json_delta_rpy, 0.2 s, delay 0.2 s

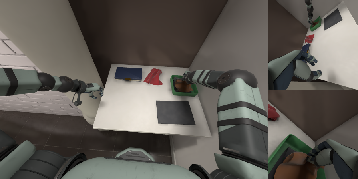R 695 -339 60, 22 -8 -97, 91 -33 24, 0, tips 12 32 105, 19 41 105, 5 43 106, -8 36 47. L 431 246 153, 0 0 -100, -69 72 0, 24, tips 13 -21 104, 20 -58 106, 5 -58 106, -8 -33 56. Base. Head 5 54. Camera 128 6 670, 58 5 -81, 8 -100 0

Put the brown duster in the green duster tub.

{"right": {"position": {"x": 1.1, "y": -0.4, "z": 0.6}, "rotation": {"roll": 0.2, "pitch": -0.4, "yaw": -2.9}}}
